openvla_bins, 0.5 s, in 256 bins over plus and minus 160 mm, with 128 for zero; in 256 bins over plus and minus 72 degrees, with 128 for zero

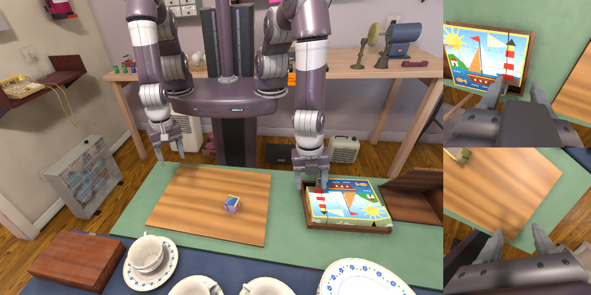R -168 34 749, 9 80 59, -88 35 -34, 60. L 272 110 678, 25 79 55, -95 8 31, 60. Base. Camera 1357, -9 -80 -59

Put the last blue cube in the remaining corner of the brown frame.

128 128 128 128 128 128 162 74 131 126 139 168 156 162 128 128 128
